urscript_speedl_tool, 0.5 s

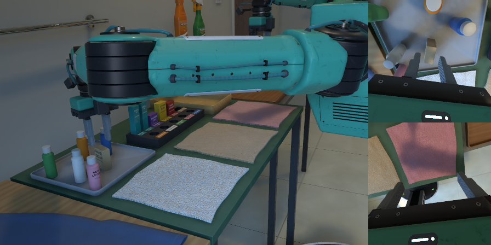R 269 184 1269, 0 100 0, 57 0 82, 110. L -243 330 849, 0 100 0, 74 0 67, 37. Base. Camera 1173, -2 33 94, 100 6 0

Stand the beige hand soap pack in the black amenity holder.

speedl(in_tool([0.000, 0.000, 0.000, 0.00, 0.00, 0.00]), a=5) # right
rq_move(0) # right
speedl(in_tool([0.003, 0.001, 0.055, 0.00, 0.00, 0.00]), a=5) # left
rq_move(168) # left
set_base([0.000, 0.000, 0.000])
